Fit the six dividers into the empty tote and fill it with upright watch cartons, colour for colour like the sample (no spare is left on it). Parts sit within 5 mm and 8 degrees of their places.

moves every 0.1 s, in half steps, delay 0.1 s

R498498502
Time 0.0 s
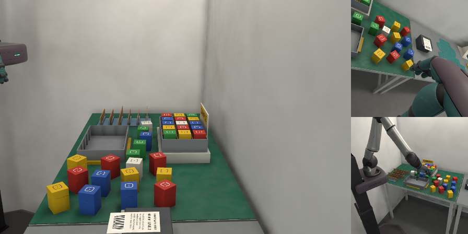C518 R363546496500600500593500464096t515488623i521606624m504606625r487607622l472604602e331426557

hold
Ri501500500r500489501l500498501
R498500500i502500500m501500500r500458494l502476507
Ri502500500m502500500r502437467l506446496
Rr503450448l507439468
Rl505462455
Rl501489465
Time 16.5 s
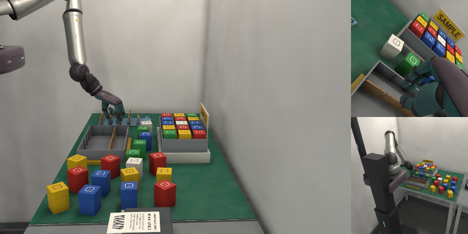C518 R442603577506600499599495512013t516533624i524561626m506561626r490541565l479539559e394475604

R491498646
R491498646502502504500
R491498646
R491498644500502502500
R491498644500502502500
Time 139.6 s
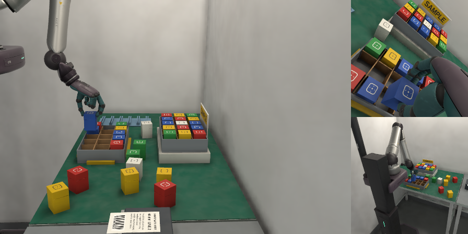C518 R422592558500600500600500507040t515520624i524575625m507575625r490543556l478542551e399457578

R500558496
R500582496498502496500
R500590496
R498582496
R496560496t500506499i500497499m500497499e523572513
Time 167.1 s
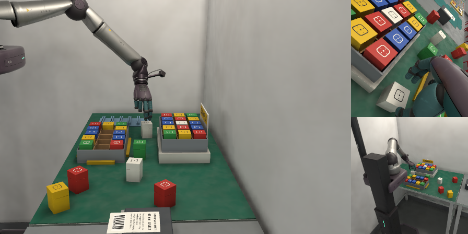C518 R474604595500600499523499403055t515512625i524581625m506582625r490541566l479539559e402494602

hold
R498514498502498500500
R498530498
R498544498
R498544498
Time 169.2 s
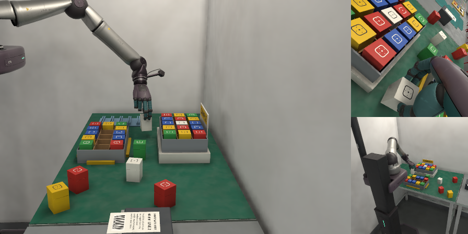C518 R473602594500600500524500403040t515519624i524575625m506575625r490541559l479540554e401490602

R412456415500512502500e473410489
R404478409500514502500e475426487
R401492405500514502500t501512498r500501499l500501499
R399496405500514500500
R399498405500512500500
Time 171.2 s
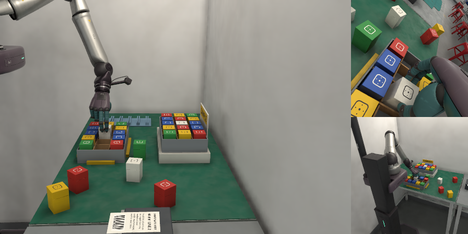C518 R436607558499600499508499400040t515519624i524575625m506574625r490542556l478542551e396475602

Rt500499500i500501500m500501500
Rt500497500i500503500m500503500
Rt500496500i500505500m500505500
hold
Ri500502500r500499502l500499501
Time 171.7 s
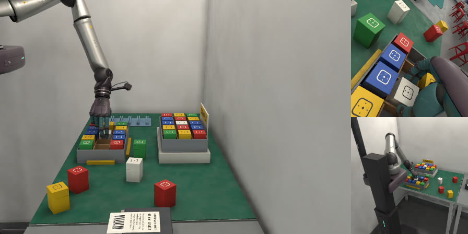C518 R436611558499600499508499400048t515515624i524578625m506578626r490542556l478542551e397481603

Rr500499504l500498504
R498494498l500499503
R496476494r500499506l501499506
R495456484500496500500t500498500i500502500m500502500
R493452450500490500500r500499505l501499504
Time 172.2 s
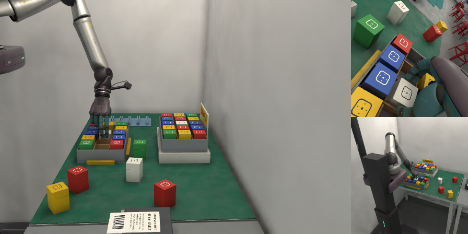C518 R436610558499600499508499400051t515514624i524580625m507580626r490541562l478540557e397480603

R490460411500486500500r500500502
R486476381500482500500r500500502
R483488367500480500500
R481494363500478500500
R481496361500478500500
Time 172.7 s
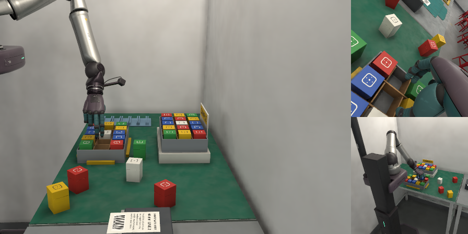C518 R434604538499600499519499402054t515512624i524581625m507582626r490540566l479539559e398475599

R483498361500478500500
R481498361500480500500
R483498361500480498500e542566462
R481498361500480498500e542576458
R481498361500478498500e542584452
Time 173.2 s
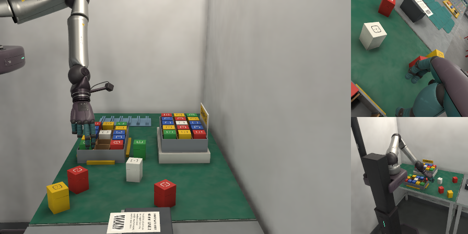C518 R431603510499600499534500406054t515512624i524581625m507582626r490540566l479539559e406484592

R481498361500478500500e543584436
R483498361500478500500
R483500361500478500500
R481500361500478498500e535570398
R483500361498480498500
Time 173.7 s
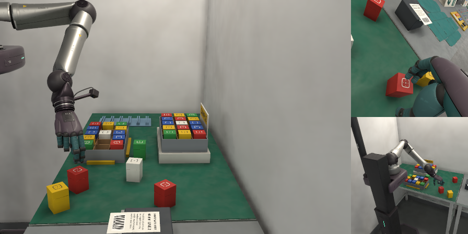C518 R428603481499600500548500412054t515512624i524581625m507582626r490540566l479539559e415499577

R483500363498480498500e520562381
R483500369498480498500e512552376
R484502387500482500500e506540390
R486506411500486500500e500530412
R491504445e499520448
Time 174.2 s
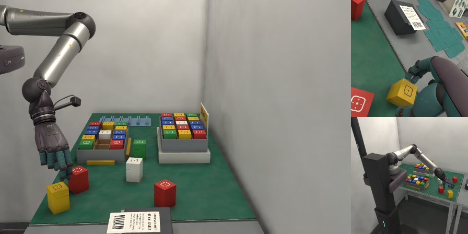C518 R425604455499600500560500420054t515512624i524581625m507582626r490540566l479539559e419510554

hold
hold
hold
R498500500
hold
R498508500500498498500
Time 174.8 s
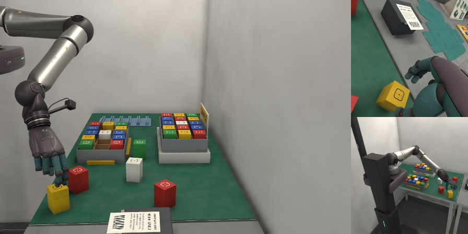C518 R424604450499600499562500421054t515512624i524581625m507582626r490540566l479539559e419513547

R500522500
R500536502
R502544502
R500538500
R498524500
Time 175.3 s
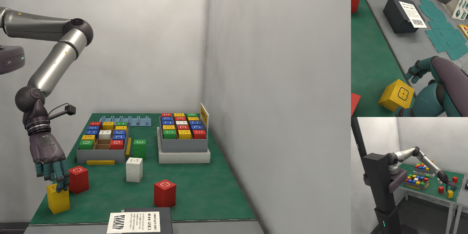C518 R425609450500600499563499422054t515512624i524581625m507582626r490540566l479539559e419516546

hold
hold
Rt500512500i500488500m500488500
Rt500504500i500498500m500498500r500500499
Rt500503500i500497500m500496500r499500500
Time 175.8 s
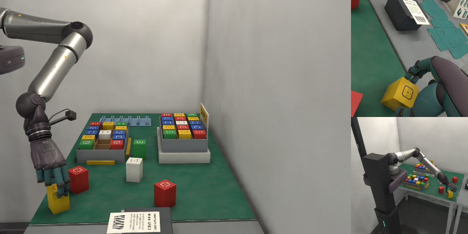C518 R425613450500600499563499422050t515514625i524579626m507579626r490540566l479539559e418518545

Rt500501499i499498499m500498499
Rt500507499i499494499m500494499r500500499l500500499
Rt501512498i499492499m500493498r500500497l500500497
R498486500t501514498m500493498l501500497e500498502
R498464500r500500497e504478508
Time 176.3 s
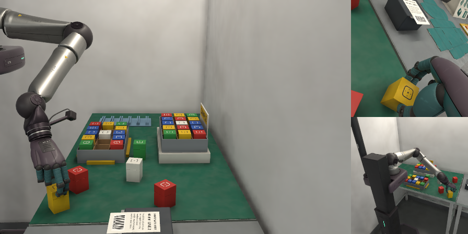C518 R425613450500600499563499422041t515518624i523574625m507574625r490540564l479539558e418518545

R500432502r500500497l501501497e505454510
R500404506500502498500i500493499e507428518
R503396528500508500500r500500497l500500498e506416542
R507412562502516500500r500501497l500500498
R513440595502522500500e493424602
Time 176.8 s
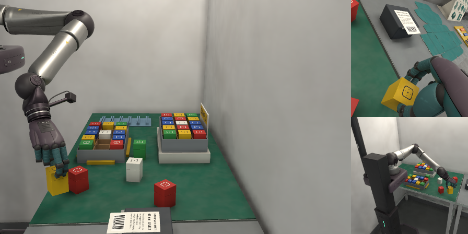C518 R425597452500600499561499421040t515518624i524574625m507574625r490540560l479540554e419509548

R518468617500526500500e484434617
R519488629500528500500i499494499m499494499r500501498l500501499e476438625
R519494633500528500500e468430615
R517498633500528500500e461420598
R517500631500528502500r499501499l500501499e456404574
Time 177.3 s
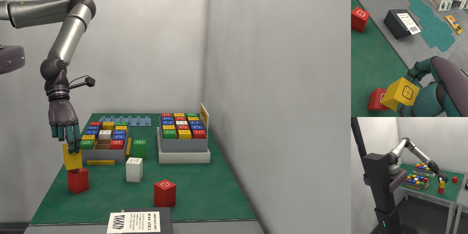C518 R429592476501600499545499411040t515518624i524574625m506574625r490541557l478541552e416494571

R519500631502526502500e454386540
R519500631502526500500
R521498631500526500500
R521496631500526500500
R521496629500528500500
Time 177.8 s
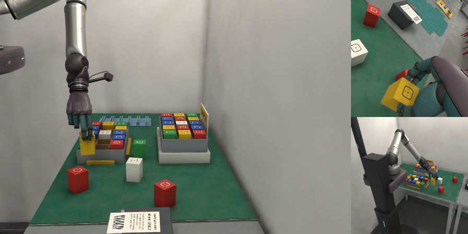C518 R434592504501600499526499404040t515518624i524574625m506574625r490542556l478542551e407473581

R519496629500528502500
R516498617502524502500
R511498599502518502500
R507500568502512500500
R504500538
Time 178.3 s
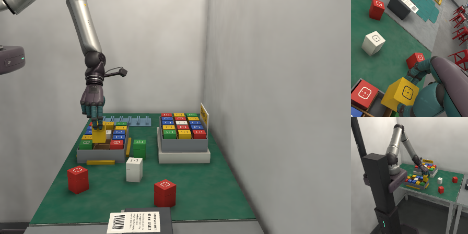C518 R438592528500600499510499400040t515518624i524574625m506574625r490542556l478542551e402461577

hold
hold
hold
hold
R498520496
R498544496
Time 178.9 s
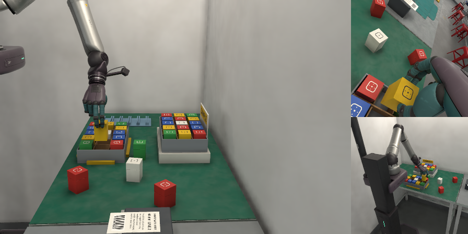C518 R438592531500600500508500400040t515518624i524574625m506574625r490542556l478542551e401460578

R498572494
R498588494502500500500
R496586496e533580514
R496574496t500510499i500495500m500496499e528570507
R496546498t500503500i500498500m500498500
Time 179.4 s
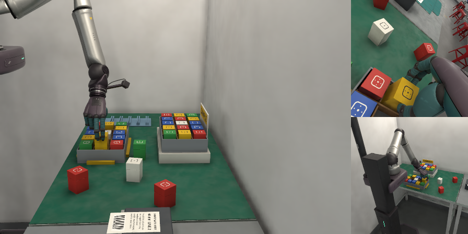C518 R438606531500600500508500400040t515518624i524574625m506574625r490542556l478542551e407473581

Rt500499500i500501500m500501500
R498506498t500497500i500503500m500503500
Rt500496500i500505500m500505500
hold
Rm500503500r500499502l500499501
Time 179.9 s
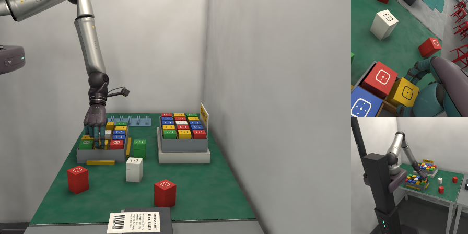C518 R438611530500600500508500400047t515515625i524577626m506577626r490542556l478542551e409478582

Rr500499504l501497503
R498496498t501500500i500501500l501498505
R500476496r500499506l501499503
R507456488500498500500t500498500i500503500m500502500l500500502
R528450461500490500500r500499505l500500502
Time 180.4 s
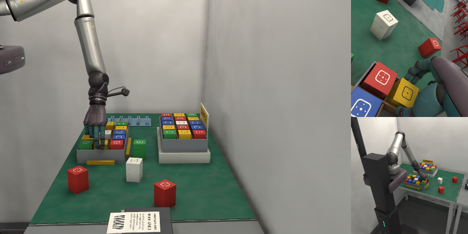C518 R438611530500600500508500400051t515513625i524579626m506580626r490541561l479539555e409478582

R551460433500482500500t500499500r500500502
R571476409500476500500r500500502l501500502
R579486396500474500500e526508419
R582494392500472500500l501500502e527516411
R582496392500472498500e525520403
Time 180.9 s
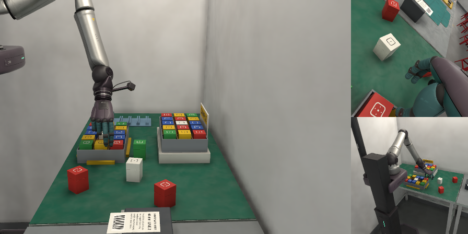C518 R449604518500600500519500402055t515512625i524582626m506582626r490540566l479539558e410473571

R584498392498472498500l500500501e521522397
R584498392498472498500e518526389
R584500392498472500500e510528382
R583500394500472500500
R583500394500472498500
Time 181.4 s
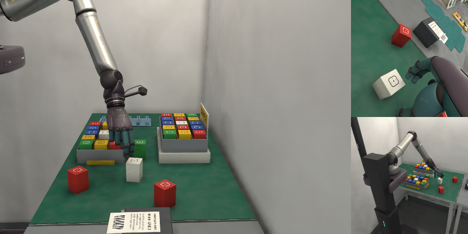C518 R466603496499600500539500408055t515512625i524582626m506582626r490540566l479539559e415477549

R583498394500472498500
R583498394500472498500
R583496394500474498500
R583498394500474498500
R579498398500474498500
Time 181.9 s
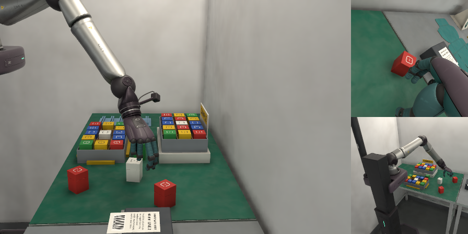C518 R484604474499600500556500417055t515512625i524582626m506582626r490540566l479539559e412487521

R567500411500478498500
R550502428500482498500
R528504455
hold
R502500494
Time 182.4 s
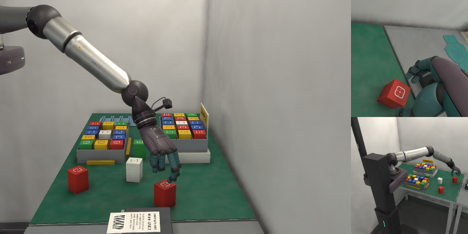C518 R497604457499600500568501427055t515512625i524582626m506582626r490540566l479539559e406507504

hold
hold
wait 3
R498498506
hold
R498496506
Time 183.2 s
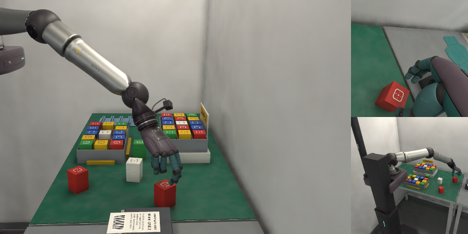C518 R498605456500600500568500427055t515512625i524582626m506582626r490540566l479539559e405509503

hold
hold
hold
R498514502
R498528502
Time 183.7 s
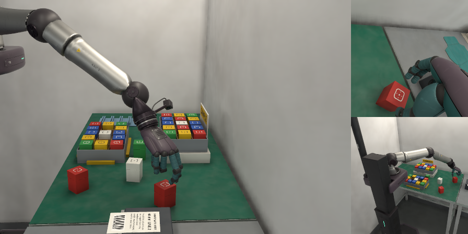C518 R498604456500600500568500427055t515512625i524582626m506582626r490540566l479539559e405508504

R498540504
R500540504
R500528502
R498514502
hold
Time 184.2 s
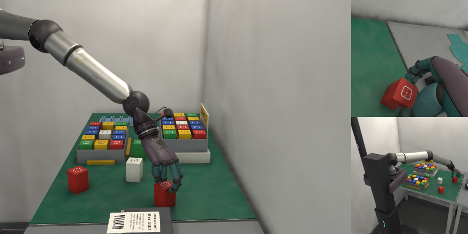C518 R498612457500600500568500427055t515512625i524582626m506582626r490540566l479539559e406516505

Rt500506500i500494500m500493500
Rt500512500i500488500m500488500
Rt500508500i500492500m500492500
Rt500504499i500499499m500499499r500500499
Rt501508498i499499499m500498498r500500497l500501498
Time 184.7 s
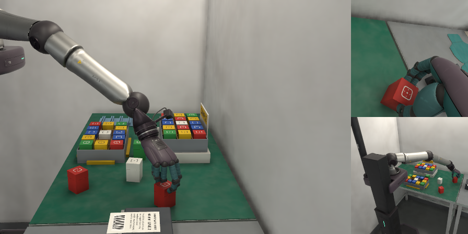C518 R498612456500600500568500427042t515517625i524574626m506574626r490540566l479539559e406517505

Rt501513498i499497499m500495498l501500497
R498494502t501511498i499495499r500500497l501501497
R498470502t500512498i500493499m500492498r500500497l501501498
R496442504r500500497l501500498
R489408517498498500500r500500497l500500498
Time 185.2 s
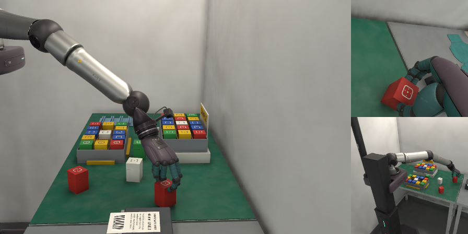C518 R498610457500600500568500427040t515520624i524575625m507575625r490540562l479540556e406516505

R478392537498494500500r500500497l500500498e492356494
R461402568500486500500e490340509
R445430595500478500500r500501497l500501498e490348532
R432462617500474500500e501368562
R427484628500472500500e511390593
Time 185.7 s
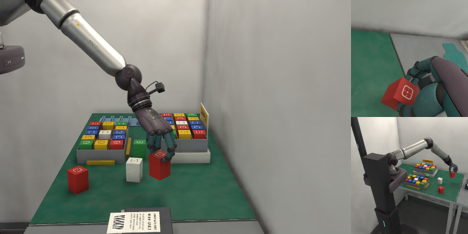C518 R492592468501600499574499433040t515520624i524575625m507575625r490540558l478541553e405488506

R423496632502472502500r500501499l500501499e523414629
R423500634502472502500e533438670
R423500630502472502500e534464698
R425496628500472500500r500501499e522482699
R426492624500472500500e507494681
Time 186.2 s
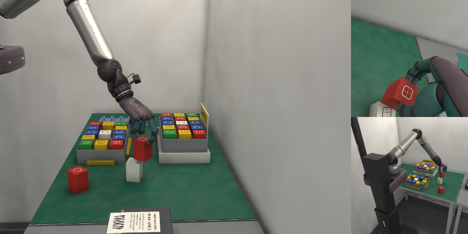C518 R478592495500600499586499450040t515520624i524575625m507575625r490541557l478542551e410470535

R426494624500472500500e492496656
R426494624500472500500e481496637
R428498626500472500500e474494623
R428498626500470502500e466494612
R428498626500470502500
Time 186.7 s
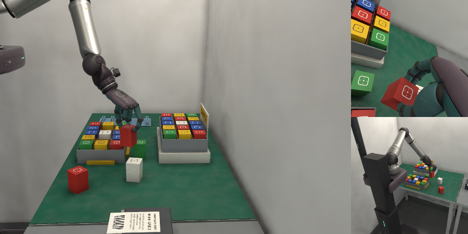C518 R463591521501600499595499468040t515519624i524575625m507575625r490542556l478542551e409469569

R428498626500470502500
R428500626500472500500
R428500626500472500500e445496595
R428500626502472500500e439496593
R428498626502470500500
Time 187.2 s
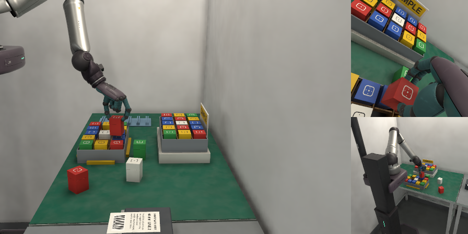C518 R449591548501600499599499488040t515519624i524575625m507575625r490542556l478542551e400468591

R430500623502472500500
R439500605500476500500
R452500584500482500500
R469498551
hold
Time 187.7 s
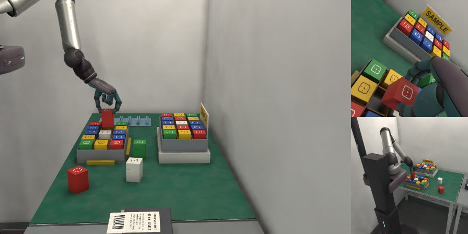C518 R436591571501600499600499506040t515519624i524575625m507575625r490542556l478542551e386466607

hold
R496500500
hold
hold
R498516498500498502500t502512498r499501500e508522508
R498538498e515542515
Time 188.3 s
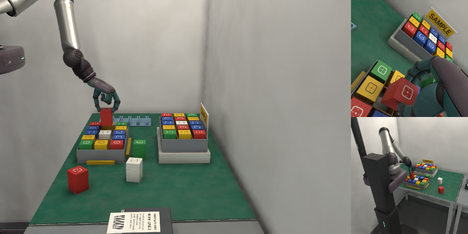C518 R435591573501600499600499507040t515519624i524575625m507575625r490542556l478542551e384466608

R500564498e525570519
R500580498500500502500e527584519
R500578496500500502500
R498566496t500510499i499495500m499495499
R496542496t500503500i500498500m500498500
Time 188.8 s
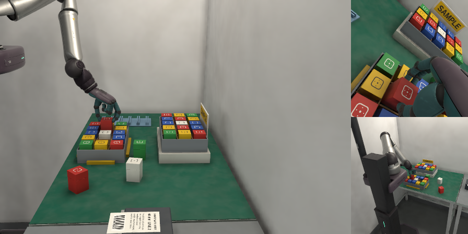C518 R435604573499600499600501508040t516519624i524575625m507574625r489543556l478542551e389479612

Rt500499500i500501500m500501500
Rt500498500i500503500m500503500
hold
hold
R498496496t500498500
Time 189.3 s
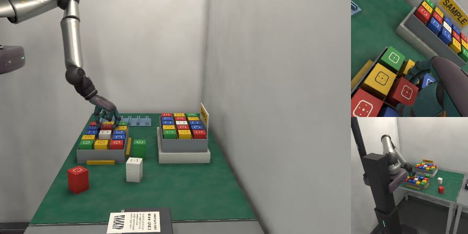C518 R435609572499600499600501508044t516518624i524577625m506577625r489543556l478542551e390484612

R499482486500504500500
R498466470500508500500t500493500i500504500m501505500r500500501l500500501
R497464438500516500500m500505500r500499502l501498503
R495474404500522500500t500496500r500498506l501497504e534488460
R494486380500528500500t499499500r500499504l500499504e547504450
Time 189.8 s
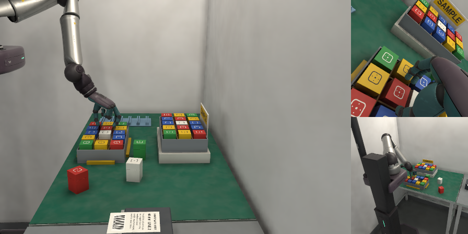C518 R435605568499600499600501504053t516513624i524580625m507581625r490542557l478541552e391480610

R491494369500530500500l500500503e555512439
R491496365500532498500r500500502l500500503e557516433
R491498363500532498500e558518425
R491498363500532500500r500500502e554518423
R491500363500532500500r500500502l501500501
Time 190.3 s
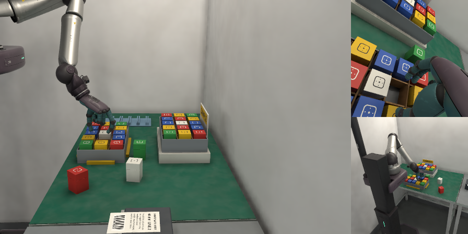C518 R434603543499600499599501483055t515511624i524581625m506582625r490541563l478539558e402482597

R493500365500530500500r500500502l501500501
R493500365500530498500e545512406
R491498363500530498500r500499501e541510404
R491498365500532500500r500499501e533510404
R491498365500532500500e527508399
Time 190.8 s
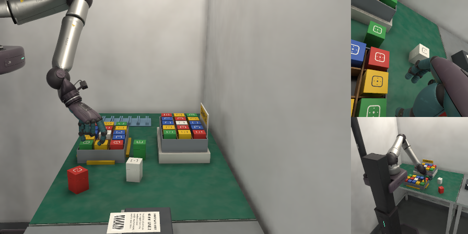C518 R433604515499600500592501462055t515512624i524581625m506582625r490541565l479539559e412485579

R491500365500532500500e523508403
R491498365500532500500e517508401
R493500371500530500500
R494502390500526500500
R494504414500520498500
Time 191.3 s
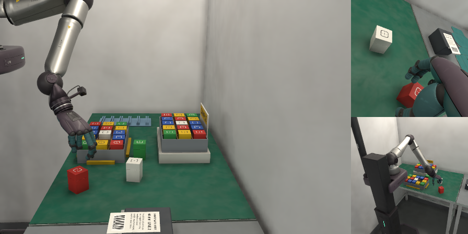C518 R431604488499600501581501442055t515512624i524581625m506582625r490540566l479539559e417486558

R495504448
R495502474498506500500
hold
hold
hold
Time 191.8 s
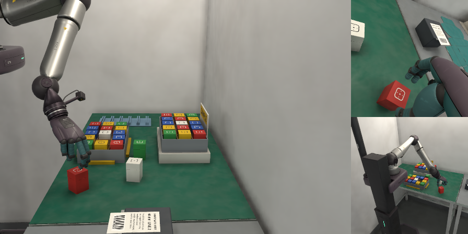C518 R431605476499600501576501435055t515512624i524581625m506582625r490540566l479539559e417487549

hold
hold
R498500500
R498500498
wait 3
R500514502
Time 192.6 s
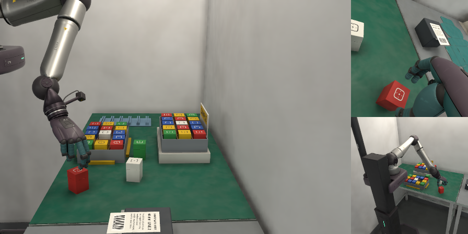C518 R431605476499600500576501435055t515512624i524581625m506582625r490540566l479539559e417487549

R500528502500502498500
R502540502e508544504
R502540502e508546506
R502528502e506534508
Re502518502
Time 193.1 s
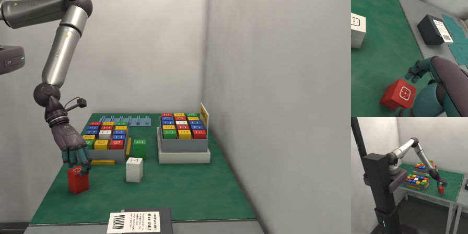C518 R431611476500600500575500434055t515512624i524581625m506582625r490540566l479539559e418493549

hold
Rt500506500i500494500m500494500
Rt500512500i500488500m500488500
Rt500512500m500488500
Rt500504500i500499500m500499500
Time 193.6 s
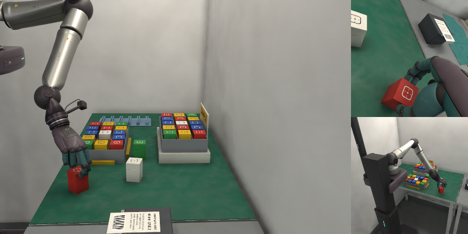C518 R431612476500600500575500434042t515518625i524574626m506575626r490540566l479539559e419495549

Rt501508498i499498499m500499498r500501498l500500498
Rt501513497i499496499m500497498r500500497
R498494500i499494499l501500497
R498472500t501512498i499492499m499493499r500500497
R498444502r500500497l501501498
